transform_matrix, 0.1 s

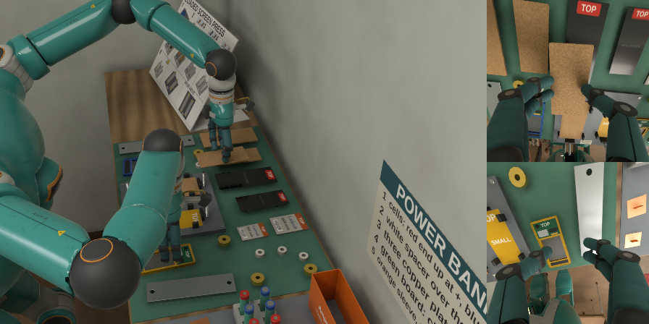R 397 -209 904, 0 0 -100, -15 -99 0, 46, tips 0 -32 146, 12 31 147, -12 31 147. L 565 91 910, 0 0 -100, 7 -100 0, 40, tips 0 29 146, 12 -29 147, -12 -29 147. Base. Camera 331 -1036 1690, 20 79 -58, 97 -24 1
right matrix: 0.988 -0.154 0.004 0.397 -0.154 -0.988 0.000 -0.209 0.004 0.000 -1.000 0.904; gripper: 0.046; thumb: 0.000 -0.032 0.146; index: 0.012 0.031 0.147; middle: -0.012 0.031 0.147
left matrix: 0.998 0.067 0.002 0.565 0.067 -0.998 -0.004 0.091 0.001 0.005 -1.000 0.910; gripper: 0.040; thumb: 0.000 0.029 0.146; index: 0.012 -0.029 0.147; middle: -0.012 -0.029 0.147
base: 0.000 0.000 0.000

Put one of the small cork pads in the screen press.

right matrix: 0.988 -0.154 0.003 0.397 -0.154 -0.988 -0.001 -0.209 0.004 0.000 -1.000 0.904; gripper: 0.047; thumb: 0.000 -0.033 0.146
left matrix: 0.999 0.051 -0.007 0.523 0.051 -0.999 -0.002 0.049 -0.007 0.002 -1.000 0.910; gripper: 0.025; thumb: 0.000 0.022 0.144; index: 0.012 -0.024 0.146; middle: -0.012 -0.024 0.146
